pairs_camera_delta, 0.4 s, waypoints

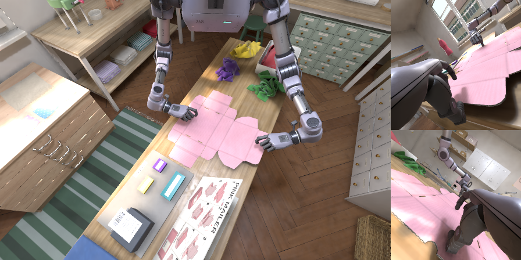R -23 -68 1011, 55 54 64, 79 -9 -61, 33, tips 16 14 111, 24 79 112, 5 44 75, -11 40 66, -27 38 59. L 336 79 890, -44 49 75, 89 15 42, 35, tips 14 -12 112, 24 -79 112, 5 -44 74, -11 -41 66, -27 -38 59. Base. Camera 1669, -2 -50 -87

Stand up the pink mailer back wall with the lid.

R: position x=+0 y=+4 z=+10 rotation rx=-0.5 ry=+1.5 rz=-1.7 grip=+8 thumb thumb_x=-4 thumb_y=-9 thumb_z=-1 index index_x=+0 index_y=+1 index_z=+0 middle middle_x=+0 middle_y=+0 middle_z=+0 ring ring_x=+0 ring_y=+0 ring_z=+0 little little_x=+0 little_y=+0 little_z=+1 | L: position x=-22 y=-42 z=-48 rotation rx=-0.4 ry=-8.4 rz=+4.9 grip=-4 thumb thumb_x=+3 thumb_y=-5 thumb_z=-1 index index_x=+1 index_y=+0 index_z=+0 middle middle_x=+0 middle_y=+0 middle_z=+1 ring ring_x=+0 ring_y=+0 ring_z=+0 little little_x=+0 little_y=+1 little_z=+0 | base forward=+0 left=+0 turn_left=+0.0
